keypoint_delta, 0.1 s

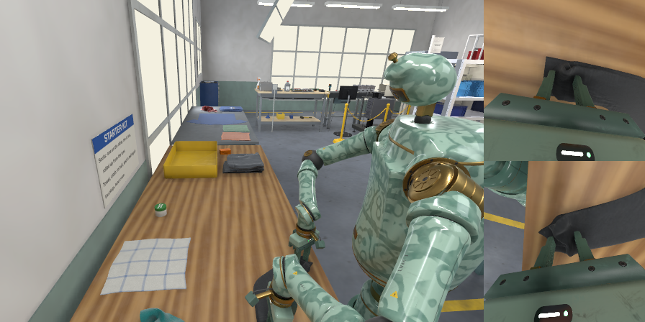R 240 695 781, -1 100 -1, -82 -1 -58, 38. L 99 697 507, -13 99 -1, -7 0 100, 36. Base. Camera 1518, 1 36 93, 100 -2 0

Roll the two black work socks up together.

R502500501501501501501501501 L500500498501501500501500500 B500500500
